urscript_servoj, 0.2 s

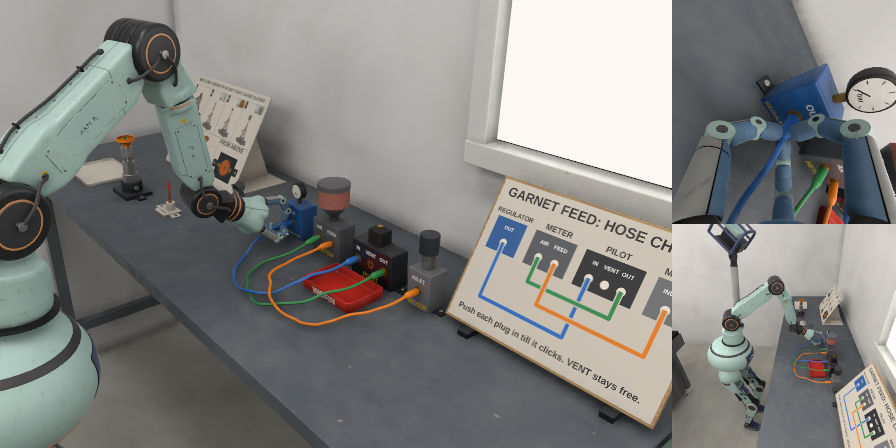R joints -23 44 115 23 -46 51, 591 190 888, 85 7 -53, 34 -84 43, 8, tips 0 -11 133, 14 8 129, -8 3 133. Torso joints 291. Base. Camera -89 -1036 1533, 51 75 -42, 83 -56 0
servoj([-0.3945, 0.7717, 2.0137, 0.3981, -0.8024, 0.8837])
rq_move(241)
set_thumb([0.000, -0.011, 0.133])
set_index([0.014, 0.008, 0.129])
set_middle([-0.008, 0.003, 0.133])
set_torso([0.291])
set_base([0.000, 0.000, 0.0000])

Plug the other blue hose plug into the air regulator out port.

servoj([-0.3955, 0.7693, 2.0155, 0.4007, -0.7986, 0.8814])
rq_move(255)
set_thumb([0.000, -0.004, 0.125])
set_index([0.003, 0.002, 0.123])
set_middle([0.002, -0.001, 0.121])
set_base([0.000, 0.000, 0.0001])
